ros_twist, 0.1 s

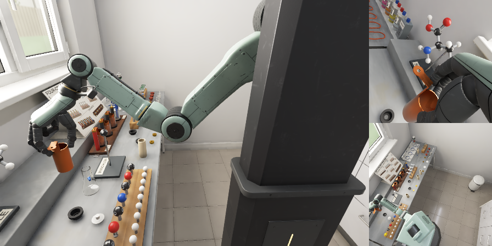R 82 638 288, 0 1 -100, -59 81 1, 41, tips 20 25 148, 31 84 150, 8 85 149, -13 51 68. Base. Camera -461 267 627, 90 -5 -44, -5 -100 1

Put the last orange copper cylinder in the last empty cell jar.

twist: {linear: {x: 0.081, y: 0.001, z: 0.100}, angular: {x: -0.02, y: -0.02, z: -0.34}}
gripper: {position: 0.026}
thumb: {thumb_x: 0.000, thumb_y: 0.000, thumb_z: 0.000}
index: {index_x: 0.000, index_y: 0.000, index_z: 0.000}
middle: {middle_x: 0.000, middle_y: 0.000, middle_z: 0.000}
ring: {ring_x: 0.000, ring_y: 0.000, ring_z: 0.000}
cmd_vel: {linear: {x: 0.000, y: 0.000}, angular: {z: 0.00}}
